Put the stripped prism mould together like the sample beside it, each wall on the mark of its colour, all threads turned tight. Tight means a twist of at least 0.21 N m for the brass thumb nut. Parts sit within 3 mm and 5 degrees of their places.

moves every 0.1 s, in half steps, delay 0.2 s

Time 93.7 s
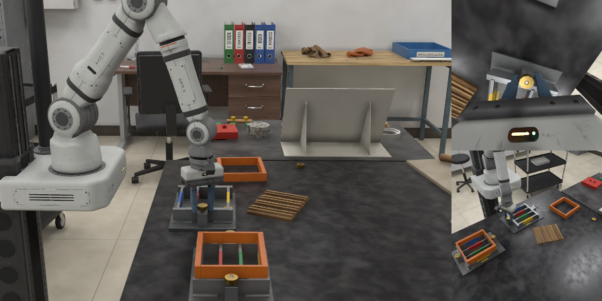C518 R485670625500600500411500454036e448527636

R500500500500388500500
R500500500500388500500
R500500500500388500500
R499498498500388500500
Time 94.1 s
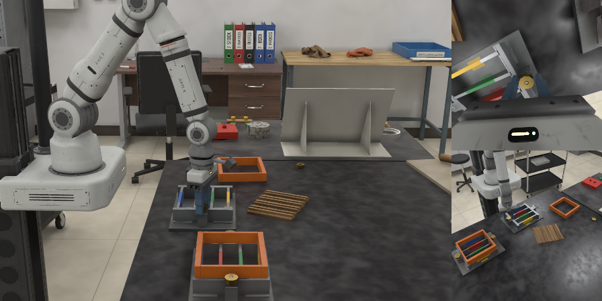C518 R485670625500600500476500403036e448527636

R499498498500386500500
R500500500499386498500
R500500500499388498500
R498500501500388500500
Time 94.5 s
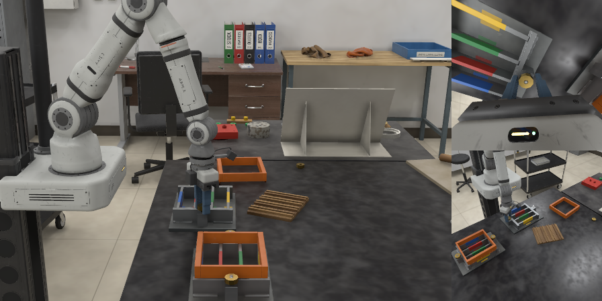C518 R485670625500600500565500424036e448527636

R500500500500388500500
R500500500500388500500
R500500500500388500500
R500500500500388500500
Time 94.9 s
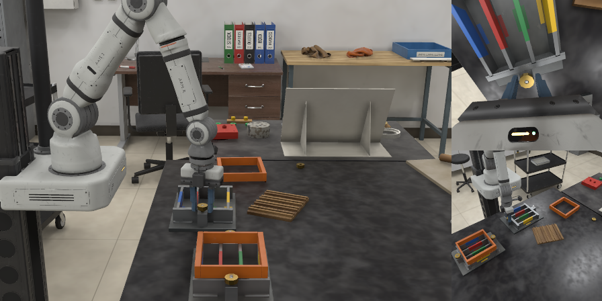C518 R485670625500600500600500498036e448527636

R500500500499416498500
R500498500499462498500
R500498500500492500500
hold
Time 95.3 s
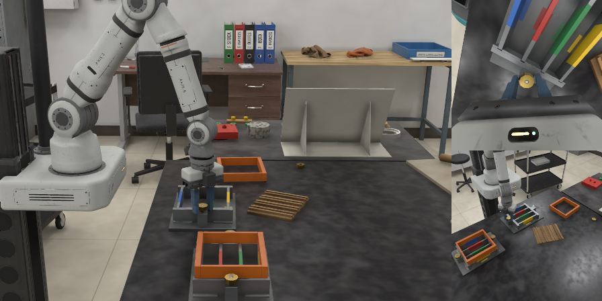C518 R485670625500600500580500560036e448527636

R500500500500500500464
hold
hold
hold
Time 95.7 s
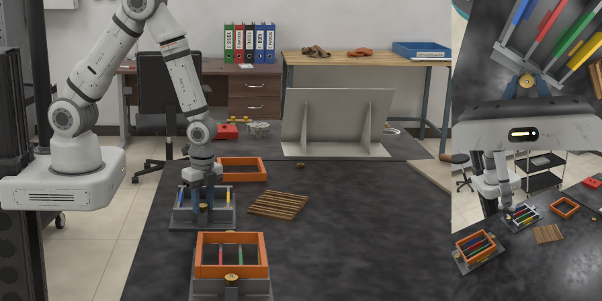C518 R485670625500600500578500563033e448527636

hold
R500500500500512500500
R500500500500528500500
R500500500500558500500
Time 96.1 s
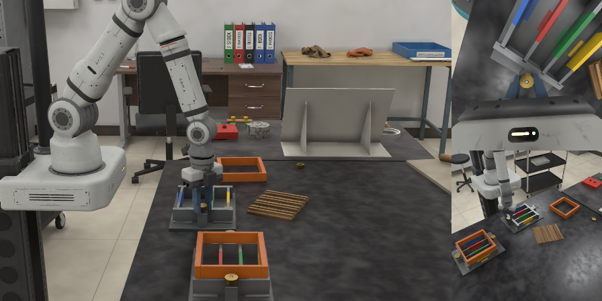C518 R485670625500600500578500562027e448527636

R500500500500592500500
R500500500500612500500
R500500500500618500500
R500500500500620500500
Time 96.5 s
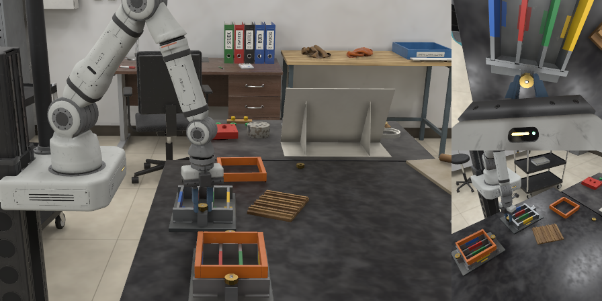C518 R485670625500600500600500503027e448527636

R500500500500620500500
R500500500500618500500
R502500499500618500500
R502500499500618500500
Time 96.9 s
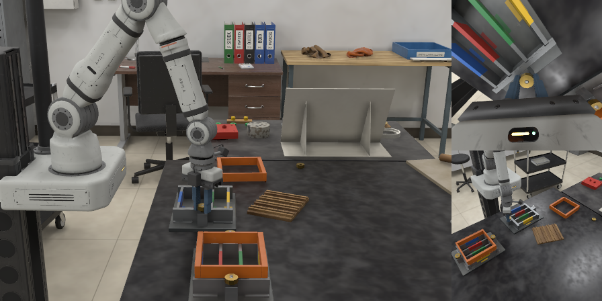C518 R485670625500600500565500424027e448527636

R502500499500618500500
R502500499500620500500
R502500499500620500500
R502500499500618500500
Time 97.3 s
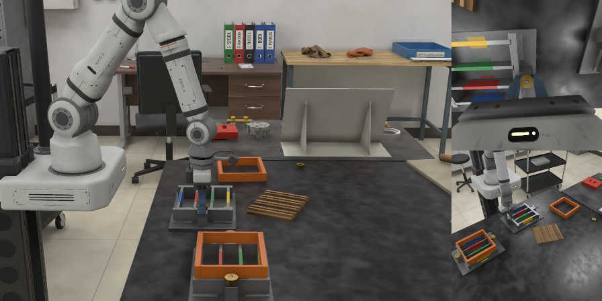C518 R485670625500600500482500402027e448527636

R503500498500618500500
R502500496500620500500
R502500496500620500500
R502500496500618500500
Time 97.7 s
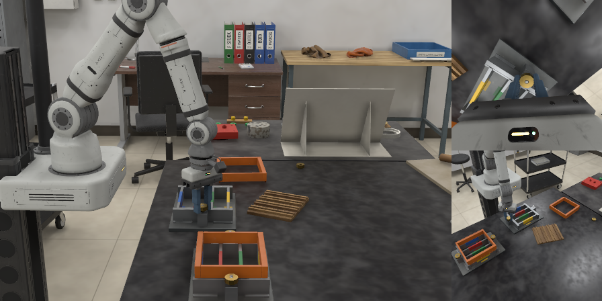C518 R485670626500600500418500442027e448527636

R502500496500618500500
R500500497500618500500
R499500496500618500500
R499500496500620500500
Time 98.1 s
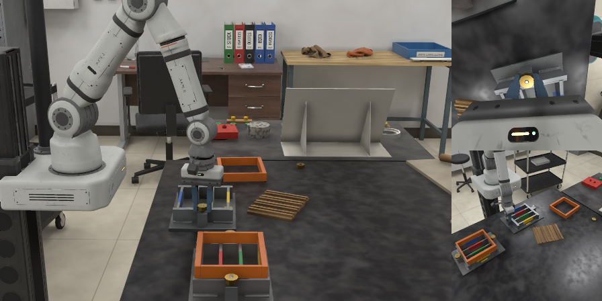C518 R485670626500600500407500537027e448528636

R499500496500620500500
R499500496500618500500
R498500497500618500500
R499500498500588500500
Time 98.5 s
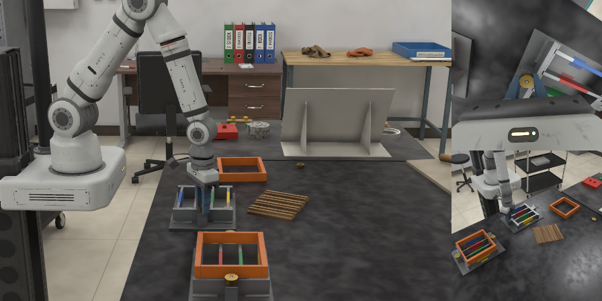C518 R485670626500600500461500592027e448528636

R499500498500540500500
hold
hold
R499500498500500500510
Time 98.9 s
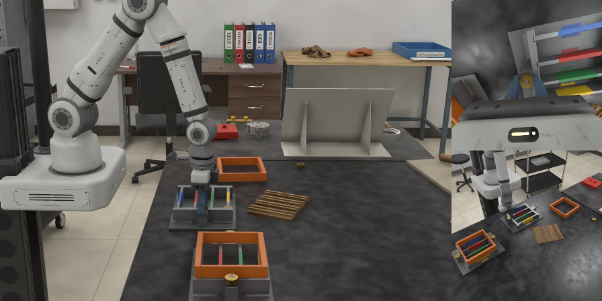C518 R485670625500600500511500599027e448528636

R499500498500500500509
hold
hold
R500500500498488501500
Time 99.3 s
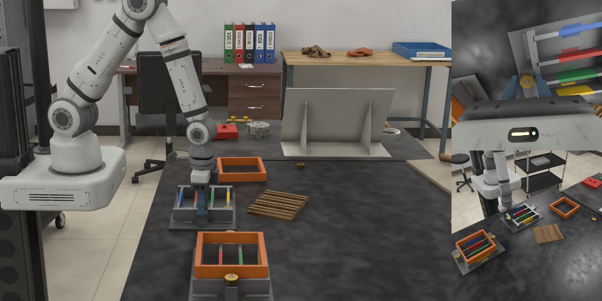C518 R485670625500600500511500599037e448528636

R500500500500448500500
R500500500500406500500
R498500501500388500500
R498498501500386500500
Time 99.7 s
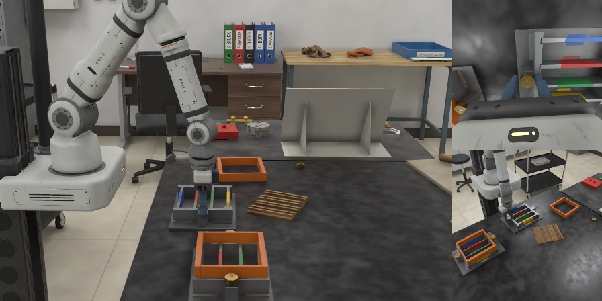C518 R485670625500600500474500597036e448528636

R500498500500386500500
R500500500500386500500
R500500500500386500500
R500500500500386500500
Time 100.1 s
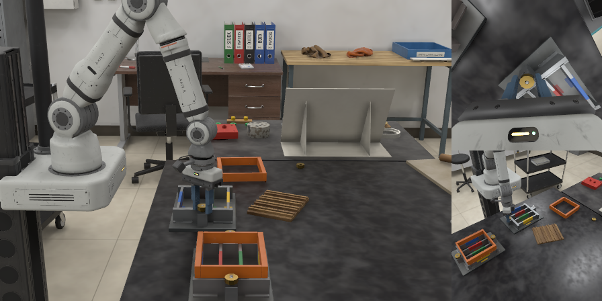C518 R485670625500600500415500553036e448527636

R500500500500386500500
R500500500500386500500
R500500500500386500500
R499500498500386500500
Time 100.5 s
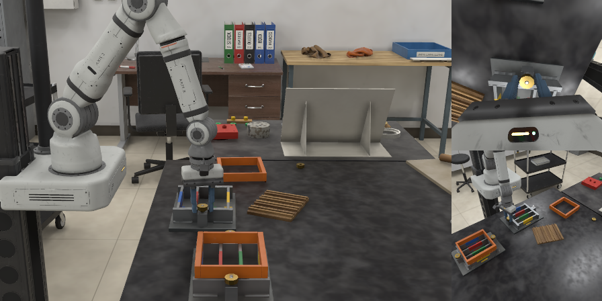C518 R485670625500600500405500470036e448528636

R499500498500386500500
R500500500500386500500
R500498500500386500500
R500498500500386500500
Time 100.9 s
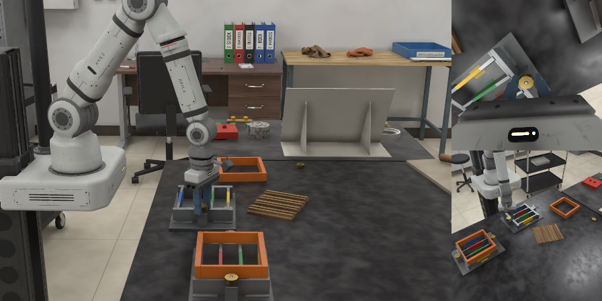C518 R485671625500600500470500405036e448528636

R500500500500386500500
R500500500500386500500
R500500500500386500500
R500500500499386498500
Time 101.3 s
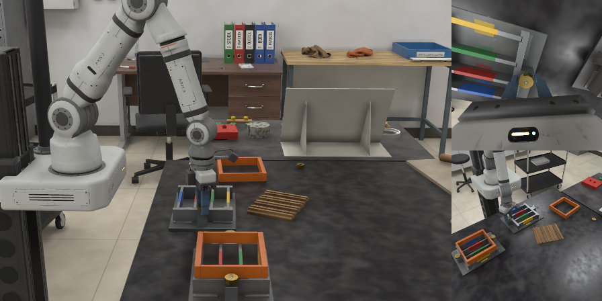C518 R485670625500600500543500410036e448528636

R500500500499386498500
R500500500500398500500
R500498500500438500500
hold
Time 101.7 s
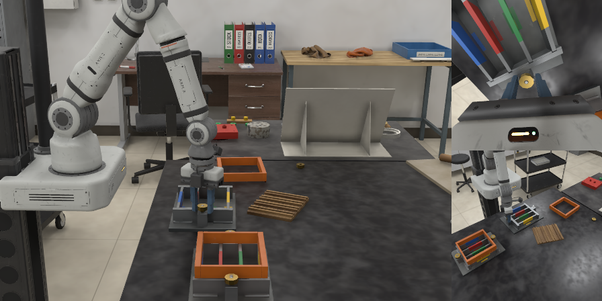C518 R485670625500600500596500472036e448528636

hold
hold
R500500500500500500464
hold
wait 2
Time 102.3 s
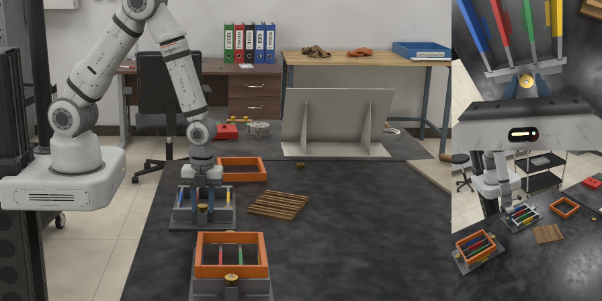C518 R485670625500600500599500490036e448527636

hold
R500500500
R500500500500506500500
R500500500500532500500
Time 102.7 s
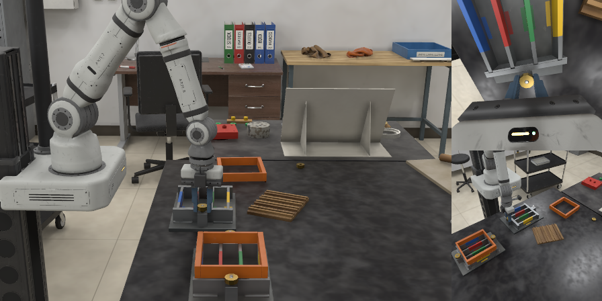C518 R485670625500600500599500490027e448527636

R500500500500562500500
R500500500500590500500
R500500500500610500500
R500500500500618500500
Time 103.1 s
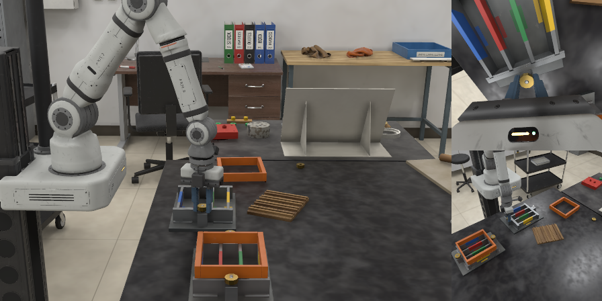C518 R485670625500600500591500458027e448527636

R502500499500618500500
R502500499500618500500
R502500499500618500500
R502500499500618500500
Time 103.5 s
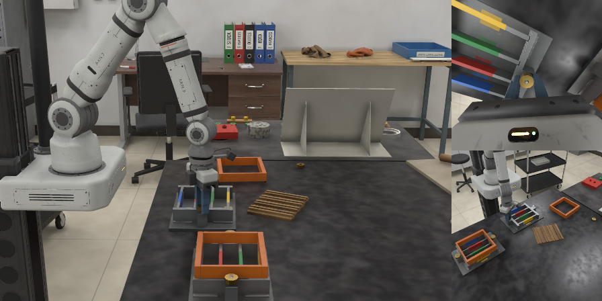C518 R485670625500600500537500407027e448527636

R502500499500620500500
R502500499500620500500
R502500499500618500500
R500500497500618500500
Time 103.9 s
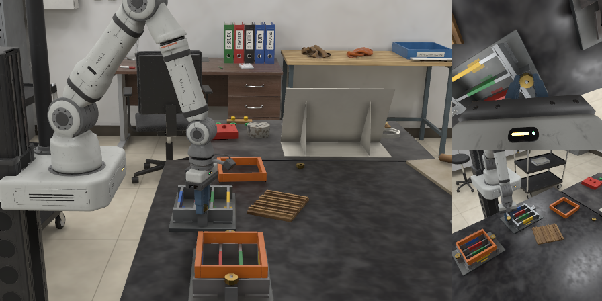C518 R485670625500600500451500413027e448528637

R500500497500618500500
R500500497500620500500
R500500497500620500500
R500500497500618500500
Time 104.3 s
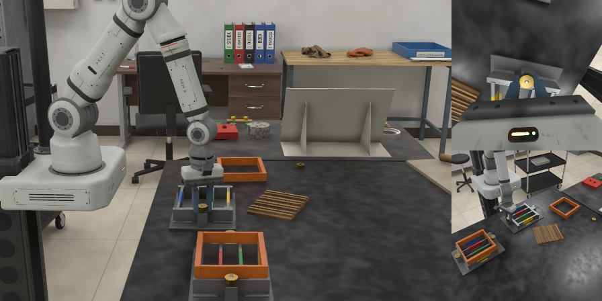C518 R485670626500600500402500483027e448528636

R500500497500618500500
R500500497499620498500
R500500497499620498500
R500500497500618500500
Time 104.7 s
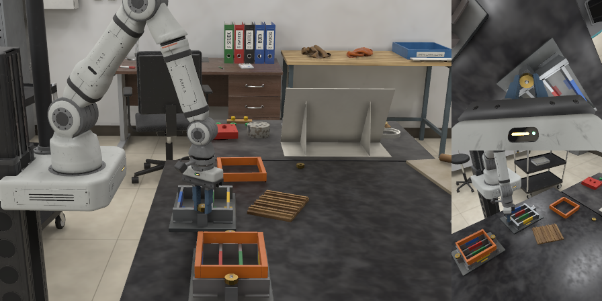C518 R485671626500600500425500566027e449528636

R499500498500606500500
R499500498500564500500
R499500498500522500500
hold
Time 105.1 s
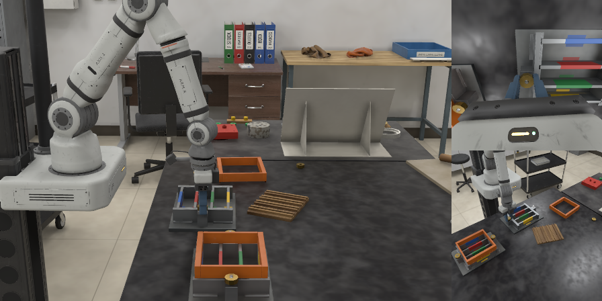C518 R485671625500600500500500600027e449528636

hold
R499500498500500500510
R499500498500500500509
hold
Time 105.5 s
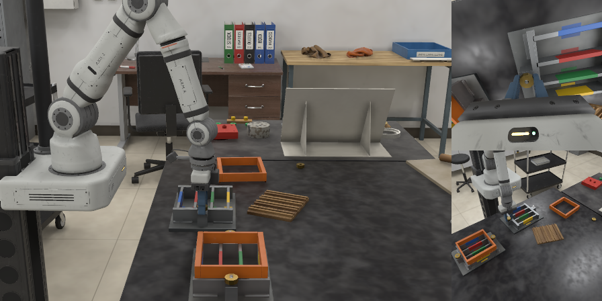C518 R485671625500600500510500599027e448528636

hold
R500500500500488500500
R500500500500448500500
R500500500500408500500
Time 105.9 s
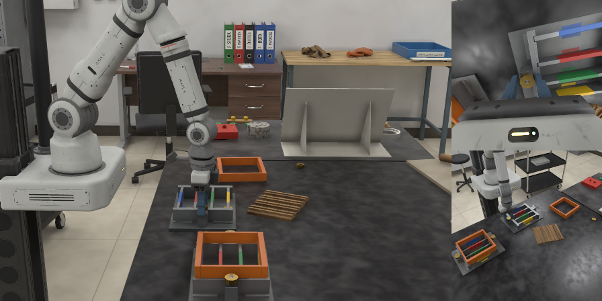C518 R485671625500600500507500600036e448528636

R500500500500388500500
R500500500500386500500
R498500501500386500500
R498500501500386500500
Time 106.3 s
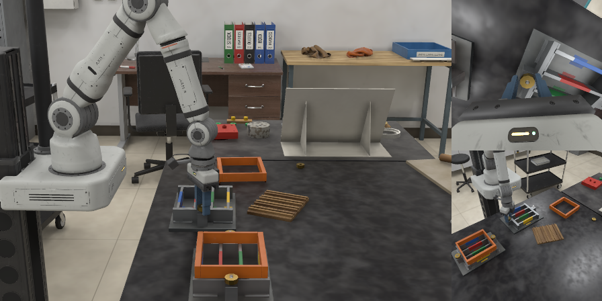C518 R485671625500600500436500577036e449528636

R500498500500386500500
R500498500500386500500
R500500500500386500500
R500500500500386500500
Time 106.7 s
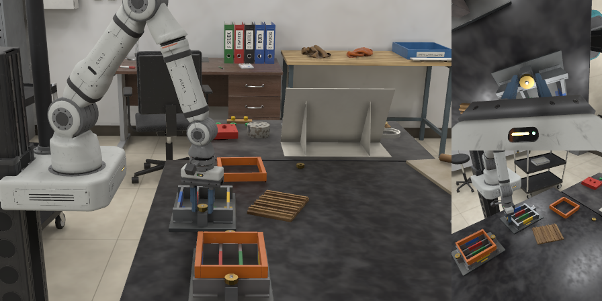C518 R485671625500600500401500513036e449528636

R500500500500386500500
R500500500500386500500
R500500500500386500500
R500500500500386500500
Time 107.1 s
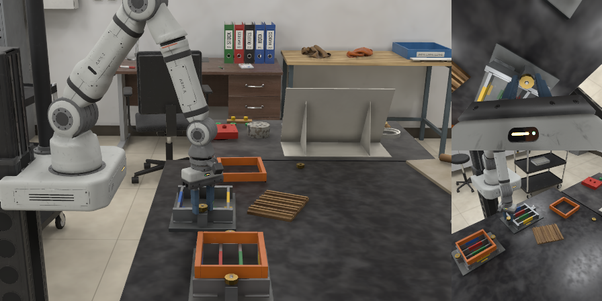C518 R485671625500600500425500433036e449528636

R499500498500386500500
R499498498500386500500
R500498500500386500500
R500500500500386500500
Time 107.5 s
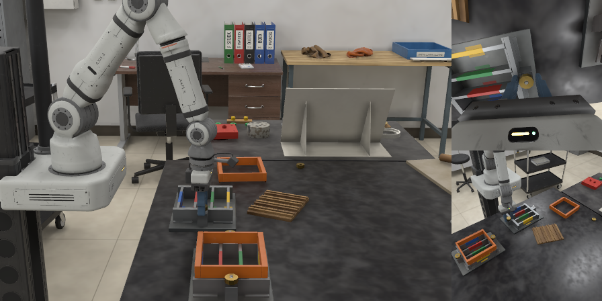C518 R485671625500600500501500400036e448528636

R500500500500386500500
R500500500500386500500
R500500500500386500500
R500500500500396500500
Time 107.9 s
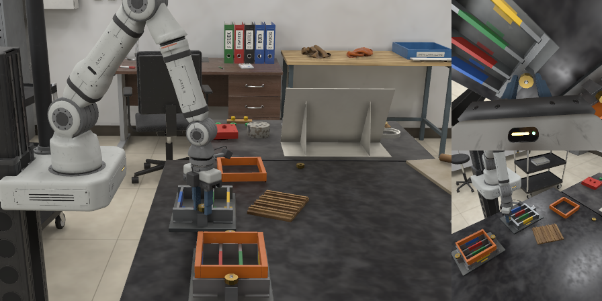C518 R485671625500600500576500435036e448528636

R500500500500438500500
hold
hold
R500500500499500498464
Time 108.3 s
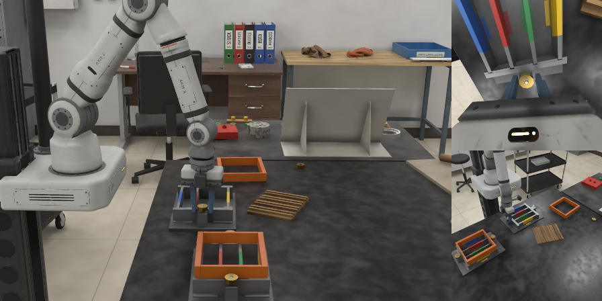C518 R485671625500600500599500490036e449528636

hold
R500498500500500500500
hold
hold
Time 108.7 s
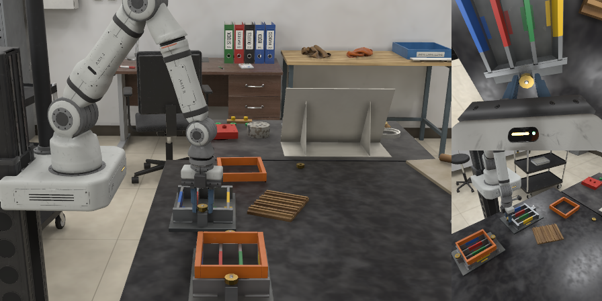C518 R485671625500600500599500490029e449528636

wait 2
R500500500500508500500
R500500500500522500500
R500500500500552500500
R500500500500588500500
